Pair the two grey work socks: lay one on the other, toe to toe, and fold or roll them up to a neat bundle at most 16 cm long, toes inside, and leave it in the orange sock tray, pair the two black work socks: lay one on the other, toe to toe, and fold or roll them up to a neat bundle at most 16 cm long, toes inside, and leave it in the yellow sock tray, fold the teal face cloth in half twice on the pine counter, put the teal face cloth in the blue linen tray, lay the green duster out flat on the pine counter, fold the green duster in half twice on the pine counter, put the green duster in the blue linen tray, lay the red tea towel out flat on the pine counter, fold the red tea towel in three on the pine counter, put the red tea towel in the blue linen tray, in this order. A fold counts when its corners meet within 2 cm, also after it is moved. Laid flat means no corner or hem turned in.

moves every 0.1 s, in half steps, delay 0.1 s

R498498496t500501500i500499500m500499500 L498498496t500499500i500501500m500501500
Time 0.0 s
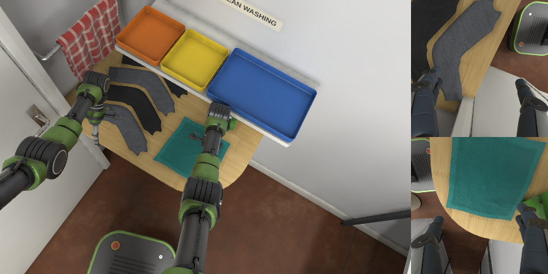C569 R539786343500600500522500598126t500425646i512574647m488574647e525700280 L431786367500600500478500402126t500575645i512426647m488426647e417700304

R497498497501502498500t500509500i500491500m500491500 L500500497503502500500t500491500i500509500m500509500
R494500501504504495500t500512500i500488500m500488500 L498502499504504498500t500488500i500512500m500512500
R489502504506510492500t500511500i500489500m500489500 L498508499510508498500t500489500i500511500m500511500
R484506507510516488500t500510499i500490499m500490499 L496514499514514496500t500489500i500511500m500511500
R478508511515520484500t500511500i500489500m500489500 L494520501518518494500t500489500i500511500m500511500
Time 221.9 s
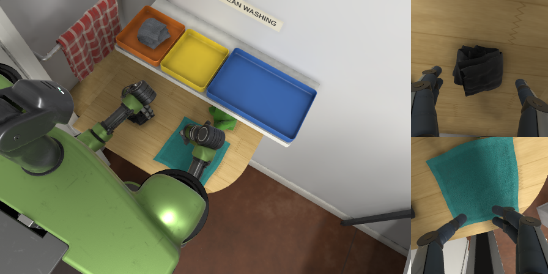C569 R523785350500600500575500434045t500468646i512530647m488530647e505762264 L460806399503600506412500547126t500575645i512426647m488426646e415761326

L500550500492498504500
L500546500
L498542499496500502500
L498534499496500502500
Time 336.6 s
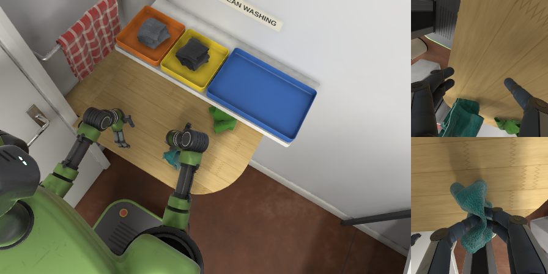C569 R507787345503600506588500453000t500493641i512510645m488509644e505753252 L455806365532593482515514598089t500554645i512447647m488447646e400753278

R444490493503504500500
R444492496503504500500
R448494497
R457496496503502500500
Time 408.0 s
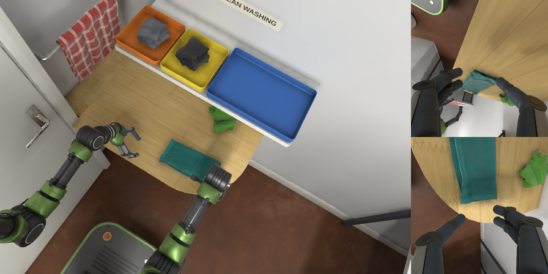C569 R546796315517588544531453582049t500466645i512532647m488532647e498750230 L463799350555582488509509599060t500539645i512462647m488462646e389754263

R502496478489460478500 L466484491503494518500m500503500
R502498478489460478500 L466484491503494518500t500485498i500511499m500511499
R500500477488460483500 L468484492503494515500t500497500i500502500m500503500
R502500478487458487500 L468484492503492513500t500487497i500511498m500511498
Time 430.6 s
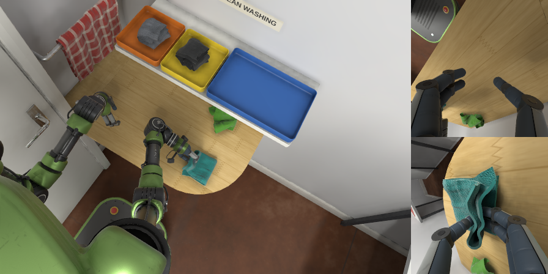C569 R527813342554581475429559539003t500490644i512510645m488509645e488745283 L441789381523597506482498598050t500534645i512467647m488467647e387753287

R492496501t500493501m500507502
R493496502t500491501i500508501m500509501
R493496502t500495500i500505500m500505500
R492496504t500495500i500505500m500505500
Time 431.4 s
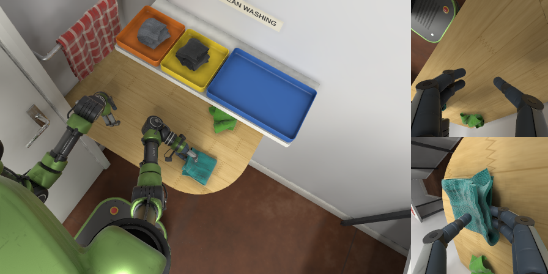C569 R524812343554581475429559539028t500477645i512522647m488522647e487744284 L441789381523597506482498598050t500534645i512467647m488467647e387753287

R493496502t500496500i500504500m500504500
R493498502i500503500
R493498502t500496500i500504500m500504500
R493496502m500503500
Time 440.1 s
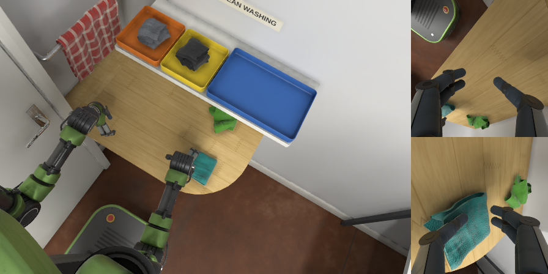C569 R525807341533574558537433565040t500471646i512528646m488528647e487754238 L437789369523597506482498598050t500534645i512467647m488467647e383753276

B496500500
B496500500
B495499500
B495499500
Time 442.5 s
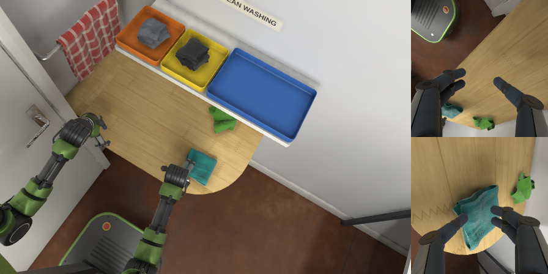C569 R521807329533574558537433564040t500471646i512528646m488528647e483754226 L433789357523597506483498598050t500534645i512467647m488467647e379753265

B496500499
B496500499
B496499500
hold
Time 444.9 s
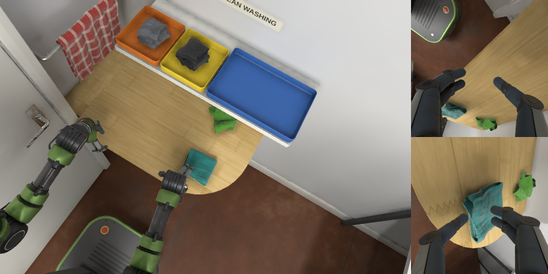C569 R519807324534574558537433564040t500471646i512528646m488528647e481754221 L431789352523597506483498598050t500534645i512467647m488467647e377753260

R497502500t500502500i500498500m500498500
R496504499t500504499
R494508501t500502500
R492512501
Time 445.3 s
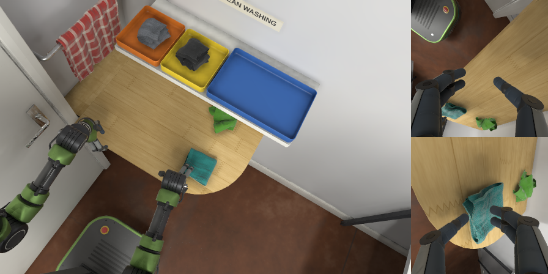C569 R519807324534574558537433564036t500473645i512526646m488526647e481754221 L432789353523597506483498598050t500534645i512467647m488467647e377753260

R492514504500498500500
R491516505
R491516505
R493514505
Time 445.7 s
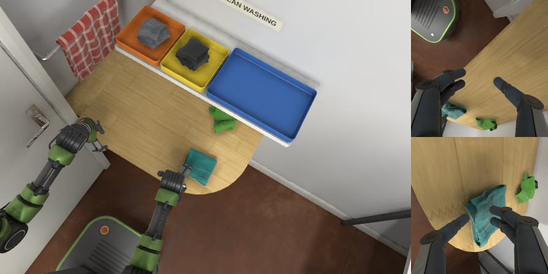C569 R518810325533575558537433565036t500473646i512526646m488526647e481754221 L432789352523597506483498598050t500534645i512467647m488467647e377753260

R496510505
R501508508
R503506513
R507506516
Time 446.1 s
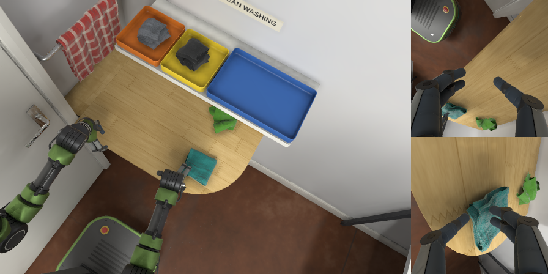C569 R517812326533575558537433565036t500473646i512526646m488526647e481754222 L432789352523597506483498598050t500534645i512467647m488467647e377753260

R509504518
R512504520
R511500522
R510500519
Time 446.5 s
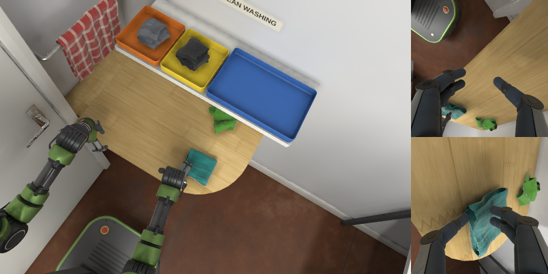C569 R519812329533575558537433565036t500473646i512526646m488526647e482753225 L432789353523597506483498598050t500534645i512467647m488467647e377753260

R510498519
R512498517
R512498517
R510500516
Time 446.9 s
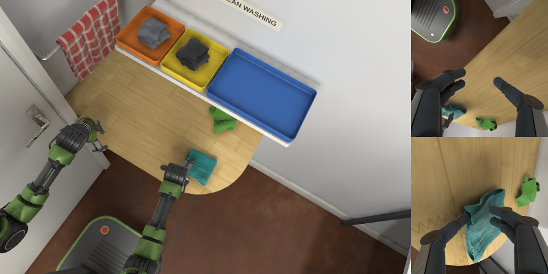C569 R520812332533575558537433565036t500473646i512526646m488526647e483753229 L432789352523597506483498598050t500534645i512467647m488467647e377753260

R510498516
R509498515
R507498511
R505500507
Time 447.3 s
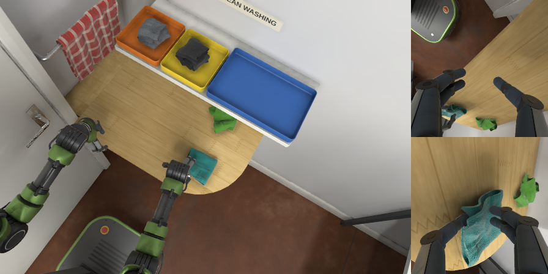C569 R522812335533575558537433565036t500473646i512526646m488526647e484752232 L432789353523597506483498598050t500534645i512467647m488467647e377753260

hold
R502498501
hold
hold
hold
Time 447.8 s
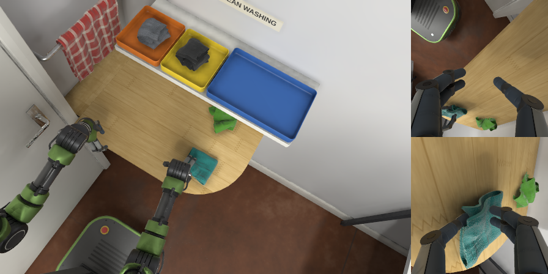C569 R523812336533575558537433565036t500473646i512526646m488526647e485752233 L432789352523597506483498598050t500534645i512467647m488467647e377753260

R498500499
R498502499
R498506499
R500506497
R500506497
hold
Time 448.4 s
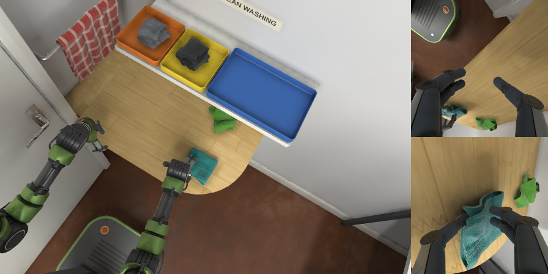C569 R522813336533575558537433565036t500473646i512526646m488526647e485752233 L432789352523597506483498598050t500534645i512467647m488467647e377753260

R498502496
R497500495
R495498491
R493498489
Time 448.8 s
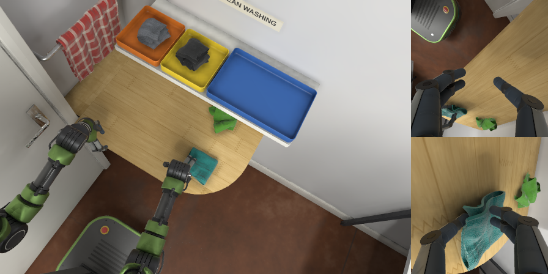C569 R522814336533575558537433565036t500473646i512526646m488526647e484752232 L432789353523597506483498598050t500534645i512468647m488467647e377753260

R493498487
R493498487
R490498484
R488500483
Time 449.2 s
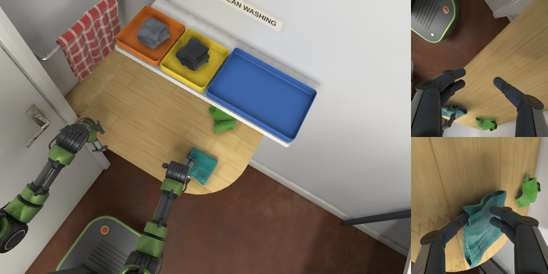C569 R522814334533575558537433565036t500473646i512526646m488526647e484752231 L432789352523597506483498598050t500534645i512468647m488467647e377753260

R488500483
R490498484
R491498485
R494500488
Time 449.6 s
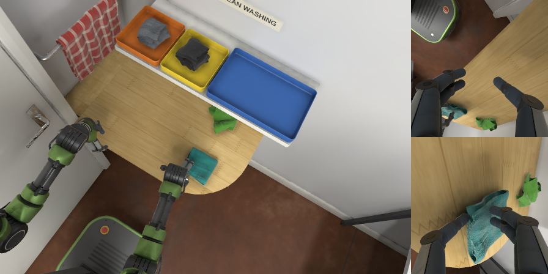C569 R520814332533575558537433565036t500473646i512526646m488526647e483753228 L432789352523597506483498598050t500534645i512467647m488467647e377753260

R496500492
R498498496
hold
hold
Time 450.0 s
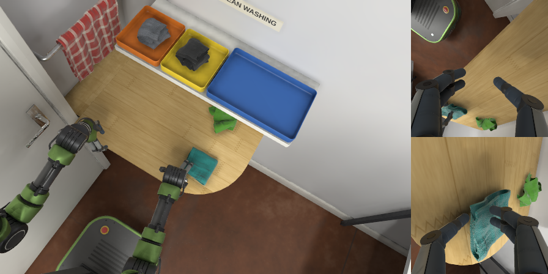C569 R519814330533575558537433565036t500473646i512526646m488526647e483753227 L432789352523597506483498598050t500534645i512467647m488467647e377753260

hold
R500498497 L507502498500502497500t500504500i500495500m500496500
R498498496 L517506498498504496500t500513500i500487500m500488500
R498498493 L533514501498506493500t500515500i500485500m500486500
R496498492 L546518504498508490500t500511500i500489500
R498498490 L560524505497510487500
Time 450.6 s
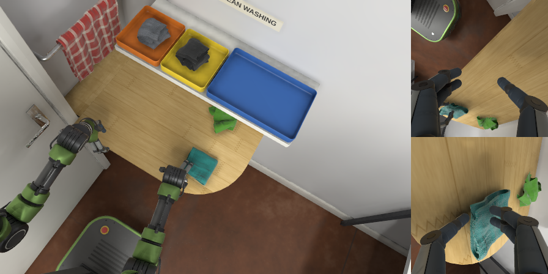C569 R519814330533575558537433565036t500473646i512526646m488526647e482753227 L434790352525597505484499599070t500544646i512457647m488458647e378753260

R496498489 L569526504497512485500
R497496487 L576530502495514483500
R499496486 L577530501495514481500
R500494487 L577530501495514481500
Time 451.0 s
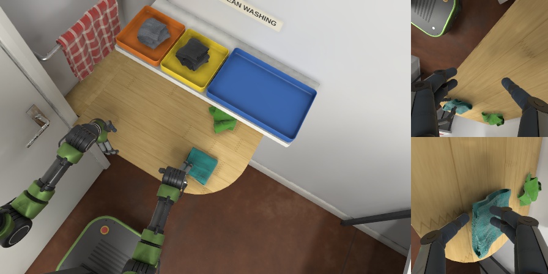C569 R519813329533575558537433565036t500473646i512526646m488526647e482753225 L444794353532595502490502600079t500549646i512452647m488453647e380754264

R501494486 L578528499495514481500
R501494486 L578526499495514483500
R501494486 L578526496495514483500t500503500i500497500m500497500
R501492486 L578526496495512481500
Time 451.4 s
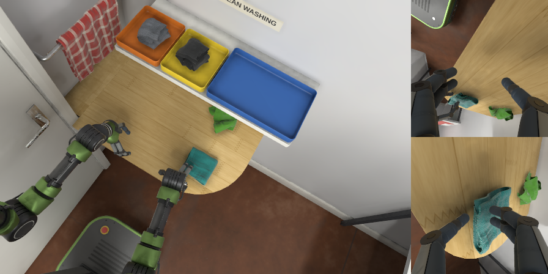C569 R519813327533575558537433565036t500473646i512526646m488526647e482753224 L456799354541591496498505600080t500549646i512452647m488453647e383754269

R503492487499498502500 L578526493493510477500t500502500
R504492485496500502500 L578524493493508474500
R507490485495500503500 L579524492491506472500
R508490484495500503500 L579524492490504471500
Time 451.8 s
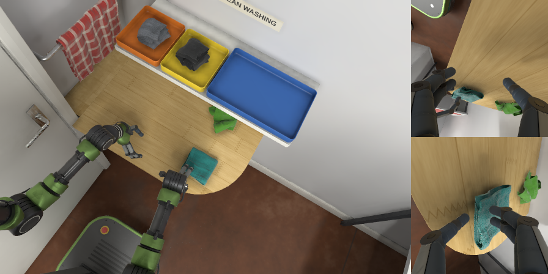C569 R519812325532575557537434566036t500473646i512526646m488526647e481754222 L470804353551585490506508599085t500551646i512450647m488450647e387754274

R511488483495500503500 L577524491490504471500
R514488480495500503500 L577524491490504471500
R514488480495500503500 L578522489491504470500
R516486480495500503500 L580522487491504470500
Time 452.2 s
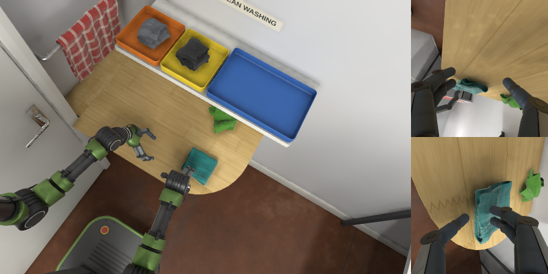C569 R521810322531577555538437567036t500473646i512526646m488526647e481754222 L482807352562577484509512599085t500551646i512450647m488450647e390753277

R519486480495500503500 L578520486491504470500
R519486480495500503500 L573518487491504472500
R517488483 L565516486492504475500
R514488486496500502500 L553512489492504481500
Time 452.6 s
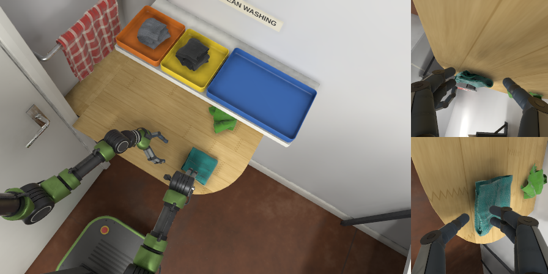C569 R524809319529580553539439569036t500473646i512526646m488526647e482754222 L494810350573565479514516598085t500551646i512450647m488450647e394752281

R510490488 L539510490494502485500
hold
L511502496
hold
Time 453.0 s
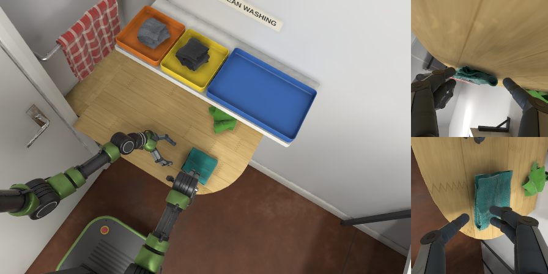C569 R526807318529581552540441570036t500473646i512526646m488526647e482754222 L502812348578557476517518597085t500551646i512450647m488450647e398751285

L501498498
hold
hold
L502496501497500503500t500492500i500508500m500508500
L506494505493500505500t500488500i500511500m500512500
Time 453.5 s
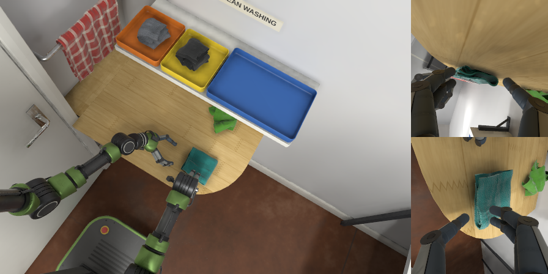C569 R526807317529581551540441570036t500473646i512526646m488526647e482754222 L503812348578557476517518597082t500550646i512451647m488451647e399751285

L514492511487502510500t500488500i500512500m500512500
L521490515481502513500t500488500i500512500m500512500
L529490518475502518500t500499500i500501500m500501500
L536490519470502522500t500491498i500507499m500507499
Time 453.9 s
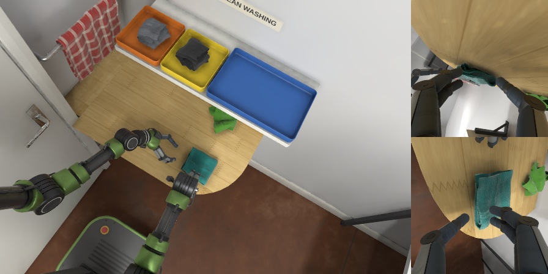C569 R526807317529581551540441570036t500473646i512526646m488526647e482754222 L505811350575559470517527595055t500537646i512464647m488464647e403749290

L540492520467504522500t500496500i500504500m500504500
L542494518465504523500t500495500i500505500m500505500
L543494517467504525500t500494499i500505499m500505499
L543496514468502523500t500483495i500513497m500513497
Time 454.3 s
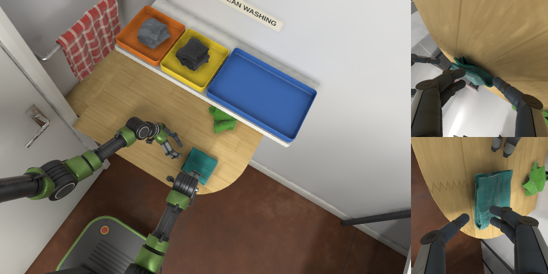C569 R526807317529581551540441570036t500473646i512526646m488526647e482754222 L512811353567561457514546588045t500531645i512468646m488469646e415742302

L542500508478502518500t500501500i500501500m500501500
L537506505t500506502m500497501
L532510502
L523510500
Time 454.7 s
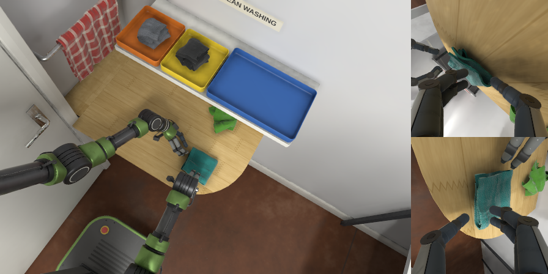C569 R526807317529581551540441570036t500473646i512526646m488526647e482754222 L518812354562561451511555583043t500531645i512471646m488471646e426732311

L514508499
L508504496
L507500495
L507498495
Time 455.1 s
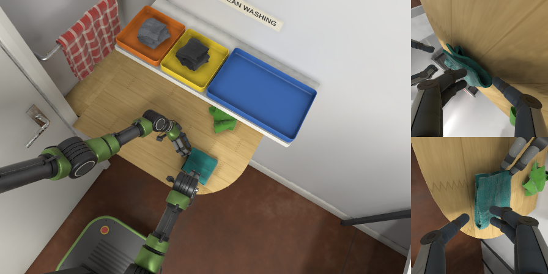C569 R526807317529581551540441570036t500473646i512526646m488526647e482754222 L520813354561562451511555583045t500532646i512470646m488470646e429728314

L508496494
L509496492
L509496492
L509496492
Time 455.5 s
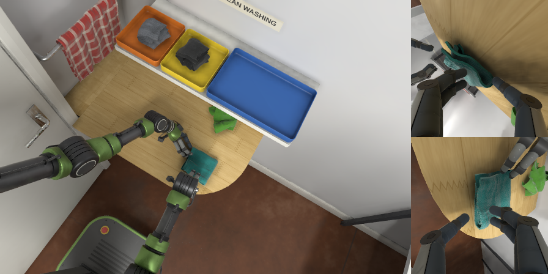C569 R526807317529581551540441570036t500473646i512526646m488526647e482754222 L522813354561562451511555583045t500532646i512470646m488470646e430727314

L509496492
L509496489
L509496489
L509498489
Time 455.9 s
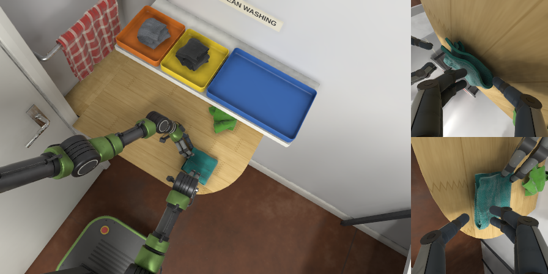C569 R526807317529581551540441570036t500473646i512526646m488526647e482754222 L524813353561562451511555583045t500532646i512470646m488470646e432726314

L509498492
L509498492
hold
L502496494
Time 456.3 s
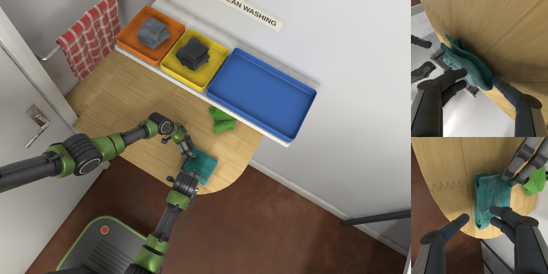C569 R526807317529581551540441570036t500473646i512526646m488526647e482754222 L526813352561562451511555583045t500532646i512470646m488470646e434724315

hold
hold
hold
hold
hold
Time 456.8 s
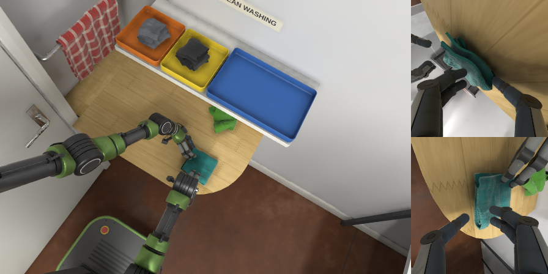C569 R526807317529581551540441570036t500473646i512526646m488526647e482754222 L526813351561562451511555583045t500532646i512470646m488470646e435723315

L490496502
L482494506
L469492513
L461490517501500498500
L452492518509498492500
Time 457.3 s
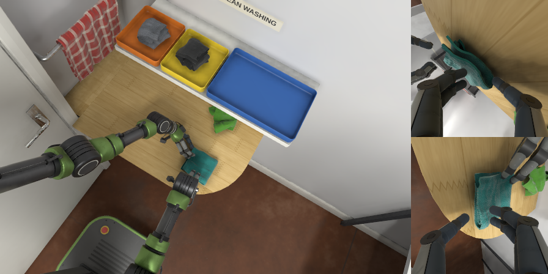C569 R526807317529581551540441570036t500473646i512526646m488526647e482754222 L523812353561562451511555583045t500532646i512470646m488470646e431727313

L447494514520498485500
L442498505528498479500
L440496495532498477500
L439498484533498475500
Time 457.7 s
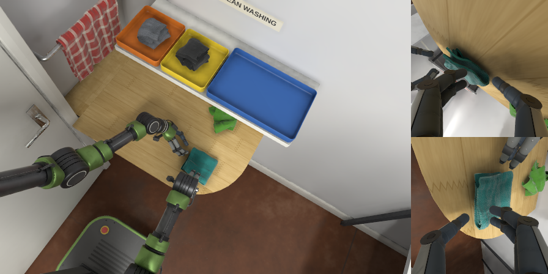C569 R526807317529581551540441570036t500473646i512526646m488526647e482754222 L515812355567562459514544589045t500532646i512470646m488470646e418740304

L439498476533496475500
L443500469532496477500
L448500466529496480500
L460500467523498485500
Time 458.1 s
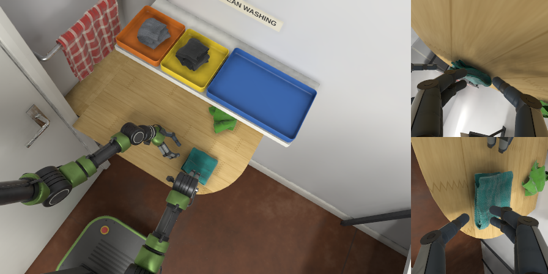C569 R526807317529581551540441570036t500473646i512526646m488526647e482754222 L506812352575559471517526595045t500532646i512470646m488470646e404749291

L470502470517498488500
L482500480
hold
hold
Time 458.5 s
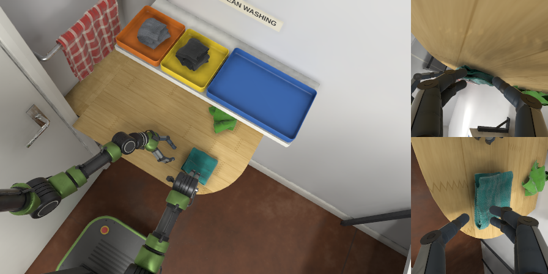C569 R526807317529581551540441570036t500473646i512526646m488526647e482754222 L502812348578558476517518597045t500532646i512470646m488470646e399751285

hold
hold
R501496506
R501494514
R503492525497500500500
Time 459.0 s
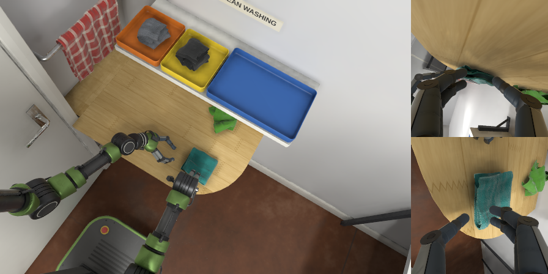C569 R526807318529581551540441570036t500473646i512526646m488526647e482753223 L502812348578557476517518597045t500532646i512470646m488470646e398751285

R503490534
R507488542
R508488548497500503500
R506488549497500503500
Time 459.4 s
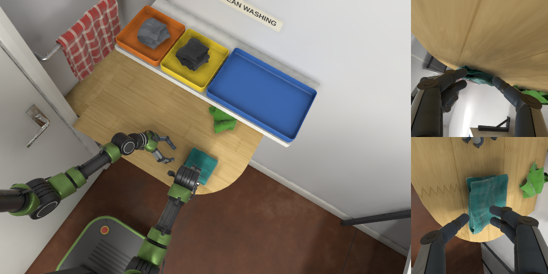C569 R527806323529582550540442571036t500473646i512526646m488526647e484753227 L502812348578557476517518597045t500532646i512470646m488470646e398751285

R508492548
R506494543496500502500
R507494542
R506496541496500502500
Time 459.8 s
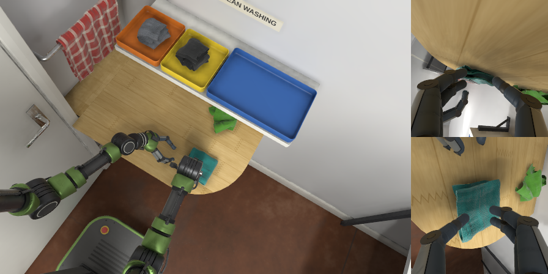C569 R528805331527583549541444572036t500473646i512526646m488526647e487751235 L502812348578557476517518597045t500532646i512470646m488470646e398751285

R507500536
R505510535
R506522531
R502530523
